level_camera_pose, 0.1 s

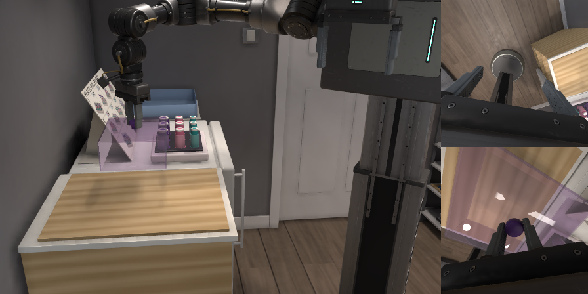R -255 397 1207, 0 100 0, -72 0 70, 31. L 240 142 768, 0 100 0, -85 0 53, 110. Base. Camera 622, 0 37 93, 100 0 0
R436599552500600500428500570031 L560535442500600500415500553110 B500500500

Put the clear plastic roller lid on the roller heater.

R438601552500600500428500570000
